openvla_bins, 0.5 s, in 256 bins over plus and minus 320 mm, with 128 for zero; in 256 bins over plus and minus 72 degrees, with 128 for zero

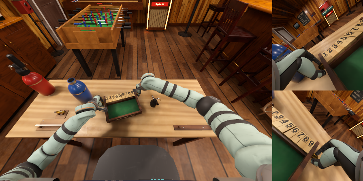R 14 27 662, -8 77 64, -27 -63 73, 3, tips 13 28 104, 13 51 105, 6 38 52. L -231 86 618, 9 42 90, 28 86 -42, 11, tips 14 -22 105, 14 -54 106, 5 -37 58. Base. Head 0 46. Camera 582, 0 -60 -80

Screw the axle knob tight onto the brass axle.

128 129 127 192 113 139 2 128 128 128 128 128 128 128 128 128 129 128 129 79 140 120 29 128 127 128 128 133 128 128 128 130 128 128 128 128 128
